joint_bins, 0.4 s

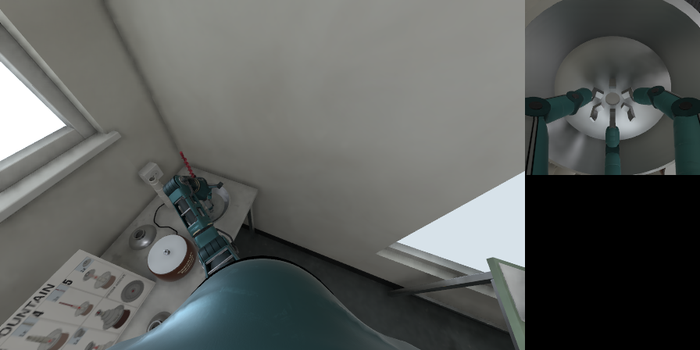R joints -38 30 78 -33 -84 -128, 511 263 124, 0 -1 -100, -95 31 0, 56, tips 0 -36 152, 32 18 152, -31 18 152. Torso joints 689. Base. Head 0 51. Camera 107 1 838, 63 0 -78, 0 -100 0

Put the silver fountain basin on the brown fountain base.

93 121 172 123 89 119 70 128 128 128 128 128 128 128 128 128 128 128 128 128 128 128
